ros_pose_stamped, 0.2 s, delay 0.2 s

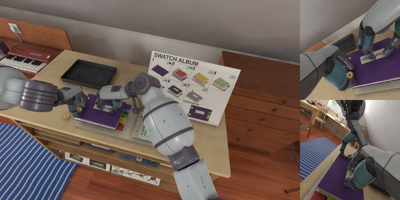R 694 2 99, -5 29 -96, -15 95 29, 25, tips 22 36 153, 30 81 155, 6 82 154. L 639 115 94, 0 1 -100, -92 -38 0, 30, tips 21 -33 153, 33 -83 155, 9 -83 155. Base. Camera 369 -301 672, 61 19 -77, 37 -92 7
right_pose: {position: {x: 0.6942, y: 0.0018, z: 0.0988}, orientation: {x: 0.077, y: -0.986, z: -0.146, w: 0.012}}
right_gripper: {position: 0.0255}
right_thumb: {thumb_x: 0.0216, thumb_y: 0.0355, thumb_z: 0.1528}
right_index: {index_x: 0.0297, index_y: 0.0813, index_z: 0.1546}
right_middle: {middle_x: 0.0059, middle_y: 0.0815, middle_z: 0.1541}
left_pose: {position: {x: 0.6392, y: 0.1149, z: 0.0941}, orientation: {x: -0.832, y: 0.555, z: 0.005, w: 0.005}}
left_gripper: {position: 0.0296}
left_thumb: {thumb_x: 0.0213, thumb_y: -0.0330, thumb_z: 0.1535}
left_index: {index_x: 0.0333, index_y: -0.0832, index_z: 0.1551}
left_middle: {middle_x: 0.0087, middle_y: -0.0828, middle_z: 0.1546}
base: {forward: 0.0000, left: 0.0000, turn_left: 0.000}

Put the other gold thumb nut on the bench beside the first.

right_pose: {position: {x: 0.6935, y: 0.0039, z: 0.0951}, orientation: {x: 0.077, y: -0.986, z: -0.148, w: 0.012}}
right_gripper: {position: 0.0290}
right_thumb: {thumb_x: 0.0214, thumb_y: 0.0321, thumb_z: 0.1539}
right_index: {index_x: 0.0297, index_y: 0.0811, index_z: 0.1546}
right_middle: {middle_x: 0.0060, middle_y: 0.0819, middle_z: 0.1543}
left_pose: {position: {x: 0.6400, y: 0.1176, z: 0.0922}, orientation: {x: -0.552, y: 0.834, z: 0.004, w: 0.002}}
left_gripper: {position: 0.0297}
left_thumb: {thumb_x: 0.0210, thumb_y: -0.0329, thumb_z: 0.1534}
left_middle: {middle_x: 0.0087, middle_y: -0.0828, middle_z: 0.1547}
